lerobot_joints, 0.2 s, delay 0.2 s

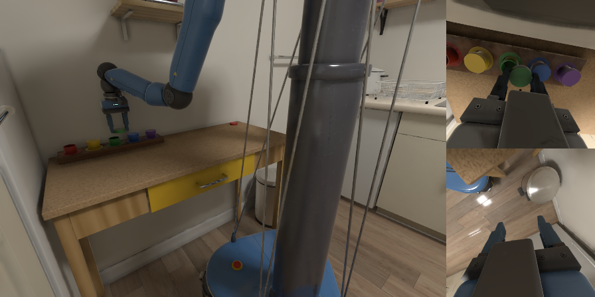R joints 22 -7 117 2 -104 -111, 382 -329 820, 10 0 -99, 99 -1 10, 70. L joints 47 18 92 2 -106 -29, 410 554 851, 7 2 -100, 30 -96 0, 47. Torso joints 672. Base. Camera -542 400 1078, 89 -29 -36, -31 -95 -2
{"right_j1.pos": 22.3, "right_j2.pos": -7.4, "right_j3.pos": 116.8, "right_j4.pos": 2.4, "right_j5.pos": -104.1, "right_j6.pos": -111.2, "right_grip.pos": 74, "left_j1.pos": 46.8, "left_j2.pos": 17.8, "left_j3.pos": 91.9, "left_j4.pos": 2.3, "left_j5.pos": -105.7, "left_j6.pos": -28.9, "left_grip.pos": 50, "t1.pos": 672.1, "forward.pos": 0.0, "left.pos": 0.0, "turn_left.pos": 0.0}

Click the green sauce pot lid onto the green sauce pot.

{"right_j1.pos": 22.3, "right_j2.pos": -7.4, "right_j3.pos": 116.8, "right_j4.pos": 2.4, "right_j5.pos": -104.1, "right_j6.pos": -111.2, "right_grip.pos": 74, "left_j1.pos": 49.5, "left_j2.pos": 19.9, "left_j3.pos": 88.3, "left_j4.pos": 2.2, "left_j5.pos": -104.2, "left_j6.pos": -31.7, "left_grip.pos": 43, "t1.pos": 672.1, "forward.pos": 0.0, "left.pos": 0.0, "turn_left.pos": 0.0}
